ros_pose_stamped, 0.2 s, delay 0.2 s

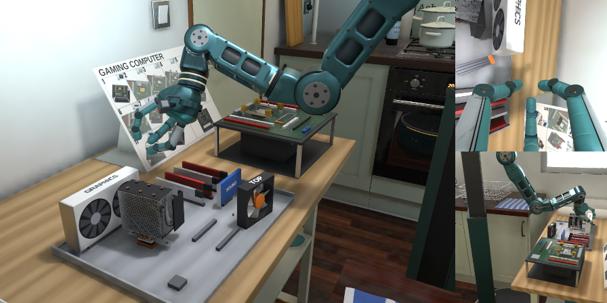R 604 -68 147, 66 -4 -75, 46 -76 45, 31, tips 0 -25 151, 20 11 151, -20 11 151. Base. Camera 434 757 488, -1 -91 -41, -100 1 0
pose: {position: {x: 0.6038, y: -0.0678, z: 0.1470}, orientation: {x: 0.881, y: 0.313, z: 0.327, w: 0.140}}
gripper: {position: 0.0306}
thumb: {thumb_x: 0.0000, thumb_y: -0.0254, thumb_z: 0.1512}
index: {index_x: 0.0198, index_y: 0.0114, index_z: 0.1511}
middle: {middle_x: -0.0196, middle_y: 0.0113, middle_z: 0.1512}
base: {forward: 0.0000, left: 0.0000, turn_left: 0.000}

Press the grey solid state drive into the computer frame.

pose: {position: {x: 0.5881, y: -0.0512, z: 0.1299}, orientation: {x: 0.726, y: 0.569, z: 0.293, w: 0.253}}
gripper: {position: 0.0400}
thumb: {thumb_x: 0.0000, thumb_y: -0.0283, thumb_z: 0.1524}
index: {index_x: 0.0246, index_y: 0.0141, index_z: 0.1528}
middle: {middle_x: -0.0245, middle_y: 0.0140, middle_z: 0.1529}
base: {forward: 0.0001, left: 0.0000, turn_left: 0.000}
